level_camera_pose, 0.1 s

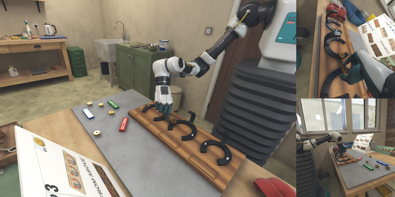R 100 395 543, 0 100 0, 11 0 -99, 16, tips 13 25 124, 17 67 126, 6 44 66, -10 40 59, -22 40 53. Base. Camera 447, 2 50 87, 100 -5 0
R525599386500600500511500401016t500500500i500500500m500500500r500500500l500500500 B500500500

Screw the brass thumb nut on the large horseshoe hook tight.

R525599386500600500511500401008t486507500i514494500m500500501r500500502l501500501
